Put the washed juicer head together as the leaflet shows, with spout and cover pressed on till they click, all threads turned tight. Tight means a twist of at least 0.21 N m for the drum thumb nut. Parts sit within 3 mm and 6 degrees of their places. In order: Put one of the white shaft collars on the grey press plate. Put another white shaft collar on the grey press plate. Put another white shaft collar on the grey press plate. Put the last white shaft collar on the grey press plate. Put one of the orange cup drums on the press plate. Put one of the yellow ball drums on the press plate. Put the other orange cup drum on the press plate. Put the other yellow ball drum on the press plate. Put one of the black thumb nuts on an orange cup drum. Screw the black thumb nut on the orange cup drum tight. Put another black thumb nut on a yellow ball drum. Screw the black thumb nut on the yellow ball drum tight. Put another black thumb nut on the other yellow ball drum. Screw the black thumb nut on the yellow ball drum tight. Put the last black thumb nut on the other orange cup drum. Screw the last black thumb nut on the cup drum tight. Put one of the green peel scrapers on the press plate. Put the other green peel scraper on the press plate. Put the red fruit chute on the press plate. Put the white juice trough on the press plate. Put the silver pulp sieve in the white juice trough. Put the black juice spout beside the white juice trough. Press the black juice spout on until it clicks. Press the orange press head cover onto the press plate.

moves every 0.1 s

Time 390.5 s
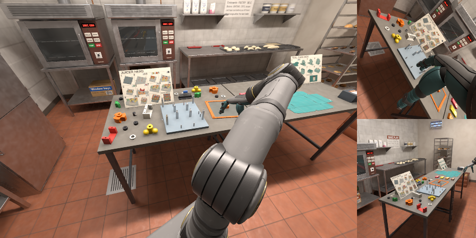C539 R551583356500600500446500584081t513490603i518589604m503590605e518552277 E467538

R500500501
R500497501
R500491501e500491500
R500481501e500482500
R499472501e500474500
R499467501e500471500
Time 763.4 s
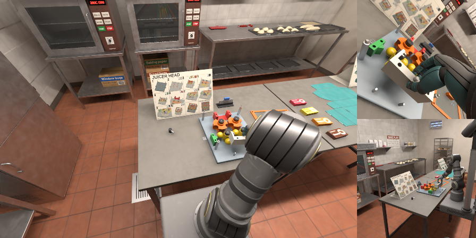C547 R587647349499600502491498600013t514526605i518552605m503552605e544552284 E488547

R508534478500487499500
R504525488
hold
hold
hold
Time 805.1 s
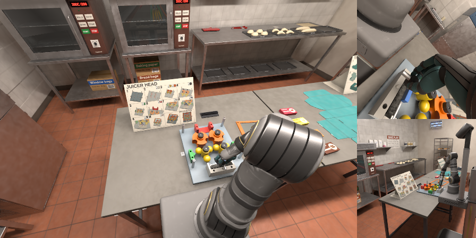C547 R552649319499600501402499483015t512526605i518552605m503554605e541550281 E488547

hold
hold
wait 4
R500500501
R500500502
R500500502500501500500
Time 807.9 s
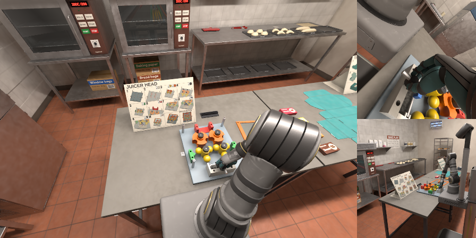C547 R554656318500600500401500486019t512523605i518554606m503556605e544552285 E488547

Rt501492500i500508500m500507500
Rt501494500i500506500m500505500
Rm500503500
hold
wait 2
R500497501
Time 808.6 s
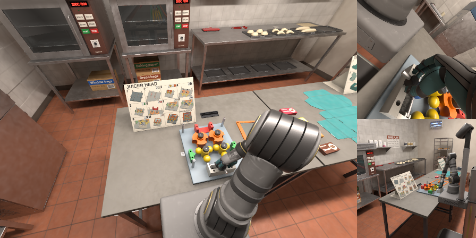C547 R554656318500600500401500486032t513517605i518561605m503562605e544552285 E488547

R500493500
R500488501
R500485501
R500487501
R500491501
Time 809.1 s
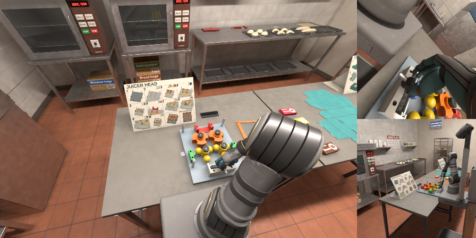C547 R554652318500600500401500486032t513517605i518561605m503562605e542551282 E488547

R500496501
hold
Rt500505500i500495500m500495500
hold
Rt500505500i500495500m500495500
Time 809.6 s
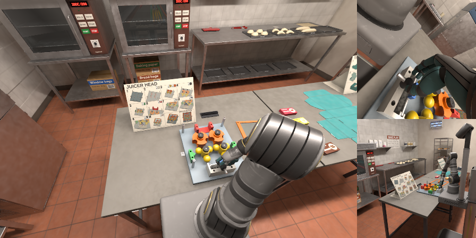C547 R554651318500600500401500486025t513520605i518558605m503558605e542551281 E488547

Rt500505500i500495500m500495500
Rt500504500i500495500m500495500
Rt500504500i500495500m500495500
Rt500504500i500494500m500495500
Rt500504500i500494500m500495500
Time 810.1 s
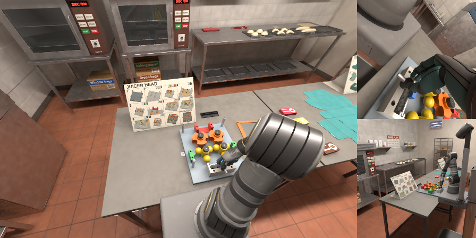C547 R554651318500600500401500486012t513526605i518551606m503551605e542551281 E488547

Rt500505500i500494500m500495500
Rt500505500i500494500m500495500
Rt500505500i500494500m500495500
Rt500505500m500495500
Rt500505500
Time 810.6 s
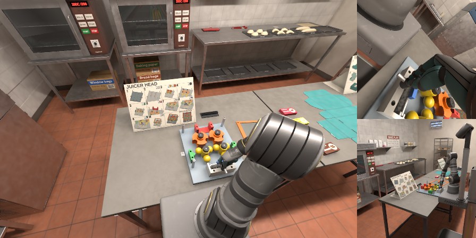C547 R554651318500600500401500486000t513533605i518543606m503544605e542551281 E488547

Rt500503499i499497499
Rt500505498i499497499m500498499
Ri500498499
Rt501506498i500497499
Rt501505499
hold
R500502500
R499505500i499498499
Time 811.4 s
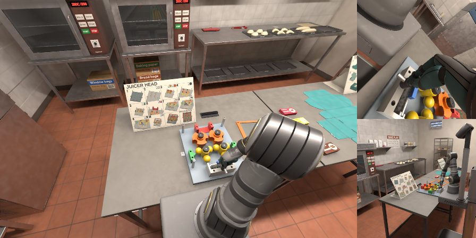C547 R554651318500600500401500486000t512534605i518541605m503541605e542551281 E488547

R498509500t501504499
R498511500
R499513500t501504499i500499500
R499517500t501506497i500498499m500499499
R499518501t501509496i500496498m501498499
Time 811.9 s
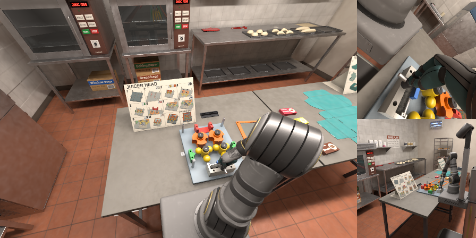C547 R553653318501600501401501487000t512534604i518541605m503541605e543551283 E488547

Rt502511496i499493497
R498514501m500497499
R500500502500500500500t502511497
hold
hold
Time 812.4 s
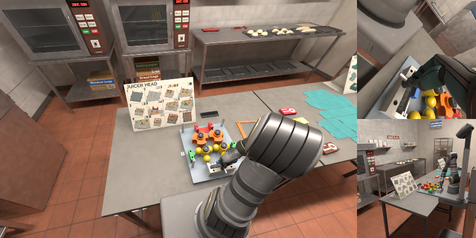C547 R554652318502600501401502487000t511535604i517540605m503540604e542551282 E488547

Rm501498499
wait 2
Rt502506498i500498499m500499500
Rt502504499i501500500m500501500
Rt501503499
Rt502507497i500498499m500499499
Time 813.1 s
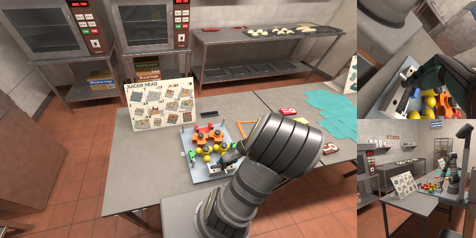C547 R554652318501600501401501487000t511534604i518540605m504541605e542551282 E488547

R500499509500505500500t502511496i500495498m500497499
R499497518500512500500
R499496529500519500500t502503499i500503501m500505501
R499494534500523501500t501482503i501521504m499524503
R500494538500526501500t501464501i501535502m499538501
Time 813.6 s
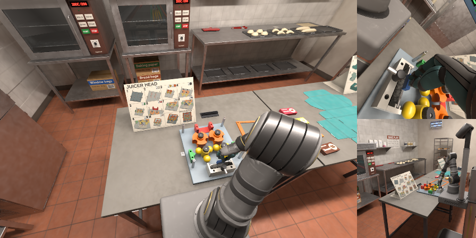C547 R553651326501600501400501506010t512528605i519548607m503553607e543551283 E488547

R501494539500526501500t501463500i500537500m500532500
R501495539500527500500i499529497m501522497
R502496539500526500500m501510498
R503497539501527500500i499509497
R504497539501527500500i500505498
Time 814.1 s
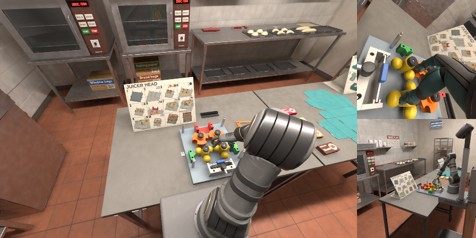C547 R554650341501600500409501541071t513496604i518579607m503582605e543552286 E488547

R505497539501527500500i500504498
R506497539501526500500i500504498
R508498539501526500500i500504498
R509498538501526500500i500504498
R511498537500527501500i500504498
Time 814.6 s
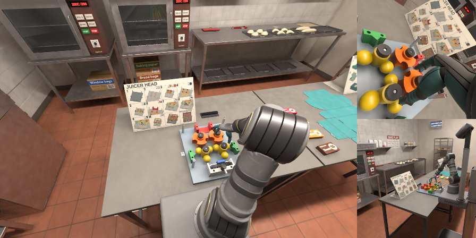C547 R557649356501600500429500570072t513496604i517579607m503583605e544553289 E488547

R512498537500527501500i500504498
R514497536501527500500
R516498535501526500500
R519497534501526500500
R521497533500526500500
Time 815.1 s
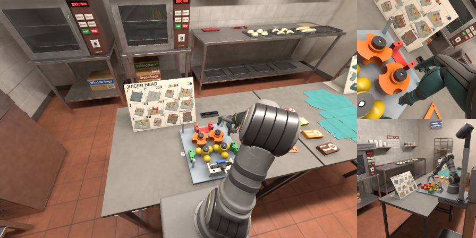C547 R563648370500600500458500591072t513496604i517579607m503583605e544555293 E488547

R523497532500527500500
R525498530500527500500
R527499527501527500500
R530500525501526500500
R532501522501526499500
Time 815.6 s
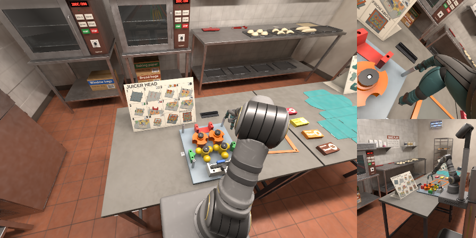C547 R573647381500600500493500600072t513496604i517579607m503583605e544557299 E488547

R534503520500526499500
R535506517500527499500
R535508514500526500500
R536509511501526500500
R537509508501526500500
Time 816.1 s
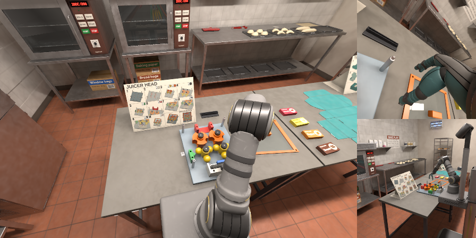C547 R587650387500600500529500596072t513496604i517579607m503583605e543562306 E488547

R538509506500527500500
R539509504500527499500
R539509502500527499500
R539509500500526499500
R538509499500526500500
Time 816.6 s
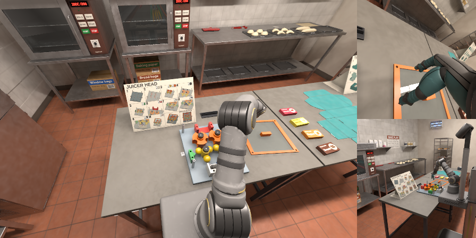C547 R602654388500600500561501579072t513496604i517579607m503583605e540570315 E488547

R538510497500526500500
R538510496500527499500
R538510494500527499500
R538509494500527499500
R538509493500526499500
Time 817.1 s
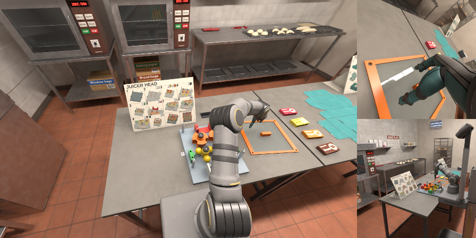C547 R617658386500600500585501553072t513496604i517579607m503583605e538582324 E488547

R538509491500526500500
R537510490500527500500
R537510490500527500500
R536511489500527499500
R531516490500523499500
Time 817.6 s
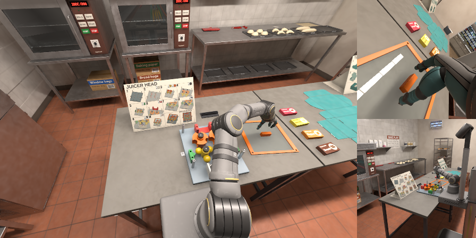C547 R632662382499600499598501519072t513496604i517579607m503583605e544596329 E488547

R524521491500518499500
R516519494500511500500
R508512497500506500500
R503505499
hold
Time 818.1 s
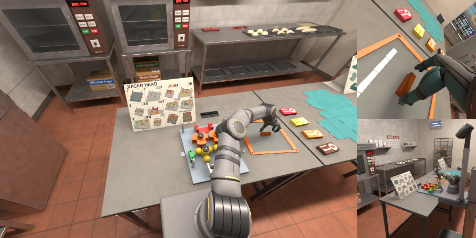C547 R637667380499600499600501506072t513496604i517579607m503583605e549604330 E488547

hold
R500500500
hold
R500504500
R500510499t500502500i500506498m500498500
R500514499t500506500i500503498m500495500
R500516499i500503498m500494500
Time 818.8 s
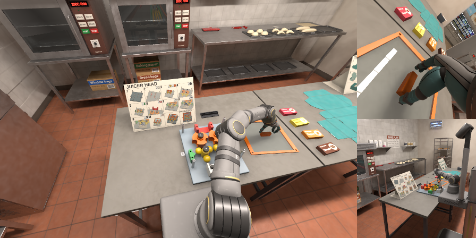C547 R637669380500600499600501506070t513498604i517580607m504581605e549606330 E488547

R500516500t500505500m500495500
R500515500t500505500i501503498m500495500
R499511500t500505500i501503498m500495500
R499506500t500505500i501508498m500495500
Rt500500501m500498500
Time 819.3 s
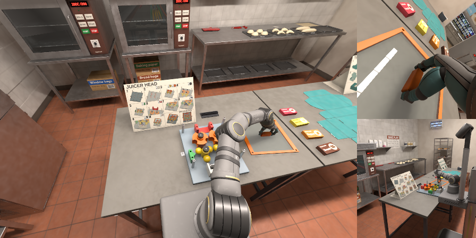C547 R637674380500600500600500506061t513504604i518581607m504574605e550608330 E488547

Rt500510500i500501500m500497500
Rt501522498i499489502m500493499
Rt502532494i499480503m500489499
Rm500488499
Rt502530494i500486501m500484498
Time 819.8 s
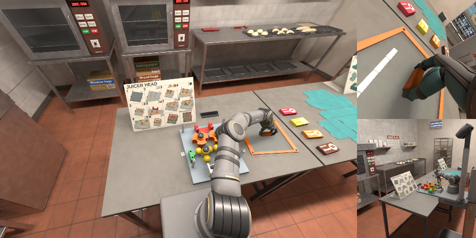C547 R637675380499600499600501506055t513508605i517577607m503575605e550608330 E488547

R501495500e498500500
R501487500e496497500
R500481500i500489501
R500478500
R500481500
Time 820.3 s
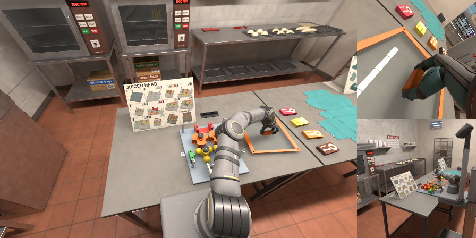C547 R637670380499600500600501506055t513507605i518576607m503574605e549607330 E488547

hold
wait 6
R500498499
hold
hold
hold
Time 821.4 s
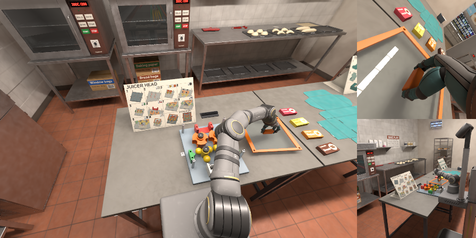C547 R637668380499600499600501506055t513507605i518576608m503574605e549606330 E488547

R489489501
R478479503500499500500
R463465505
R453456505500498500500
R446451505500498500500
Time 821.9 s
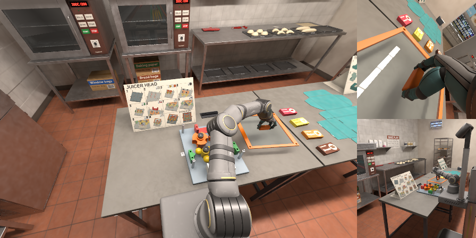C547 R626658381500600500600500508055t513507605i518576608m503574605e540599331 E488547

R442450503500497500500
R437456501
R432465498500497501500t500531493e443476483
R428477495499497501500e441482479
R425486492499497501500
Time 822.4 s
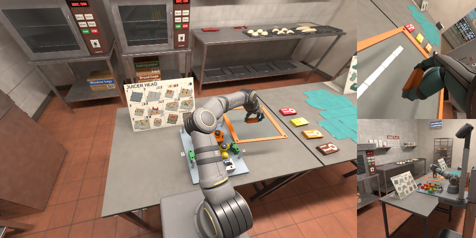C547 R601644381499600500599501512055t512508605i518576607m503574605e519588325 E488547

R424492488499497500500
R424494484499497500500
R425495480499496500500
R426495476
R427495472500496501500e451495451
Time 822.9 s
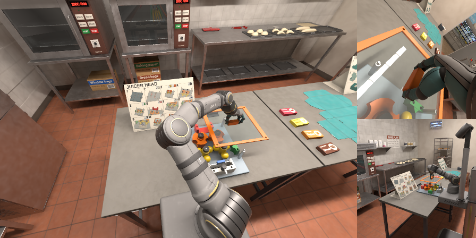C547 R572642374500600500599500516055t512508605i518576608m503574605e496583312 E488547

R429496469e454498447
R433497467500497501500
R438500467499497500500
R453508473
R469515481499498500500
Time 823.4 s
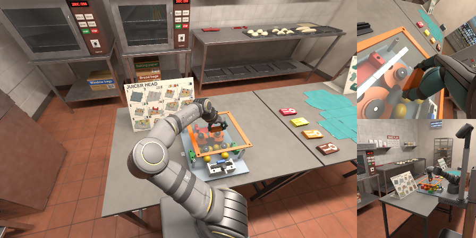C547 R548643363499600500598501520055t512508605i518576608m503574605e481583292 E488547

R484515490
Rt503531493i499489500
hold
hold
hold
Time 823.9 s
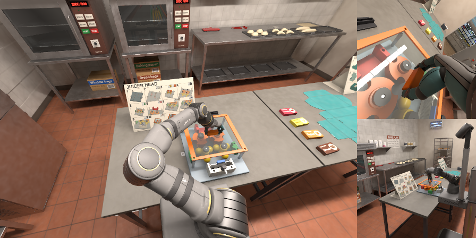C547 R545646361499600499598501521054t514508605i517576607m503575605e479584288 E488547

hold
Rt500530494
hold
R501499501
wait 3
R501499500498499500500
R501500500497499500500
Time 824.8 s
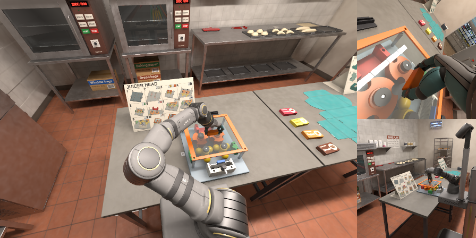C547 R545646361499600498598501521054t513508605i517576607m503575605e479584288 E488547

hold
hold
Rt499530494i501490501
hold
hold
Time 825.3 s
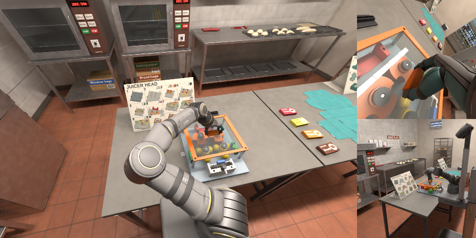C547 R545647361499600497598502522054t512508605i517576607m503575605e479584289 E488547

hold
R500500500
R500502500
R500505500
R501508500
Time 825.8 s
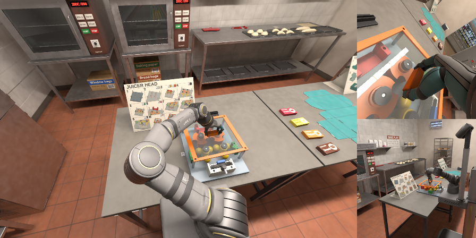C547 R545648361499600497598502522055t512508605i518576607m503575605e479584289 E488547

R501509500
hold
R501506500499500500500
hold
Rt502530494
